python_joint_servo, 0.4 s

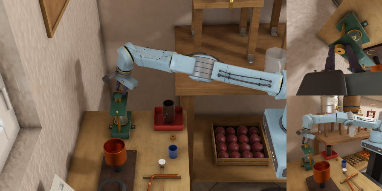R joints 4 77 -52 30 36 80 71, 822 -177 172, 32 0 -95, -80 54 -27, 27. Torso joints 582. Camera 544 1181 1224, 10 -78 -62, -100 -7 -6
arm.servo_j([0.065, 1.341, -0.904, 0.519, 0.632, 1.402, 1.233])
arm.gripper.move(0.027)
torso.move(0.582)

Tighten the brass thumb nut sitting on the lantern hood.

arm.servo_j([0.062, 1.359, -0.990, 0.519, 0.681, 1.461, 1.972])
arm.gripper.move(0.015)
